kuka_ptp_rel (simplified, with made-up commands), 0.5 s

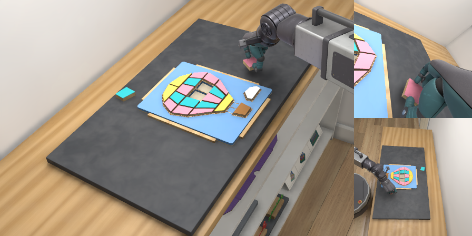R joints 37 83 76 -11 -47 19, 571 -414 63, 1 -1 -100, 63 -78 1, 14, tips 17 23 105, 17 72 105, 7 32 70, -8 28 65, -16 30 56. Torso joints 680. Base. Camera 290 603 830, 35 -65 -68, -91 -40 -8

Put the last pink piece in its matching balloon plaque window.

PTP_REL {A1 -6.93, A2 -0.05, A3 12.0, A4 18.17, A5 0.17, A6 -27.94}
GRIP(0.0)
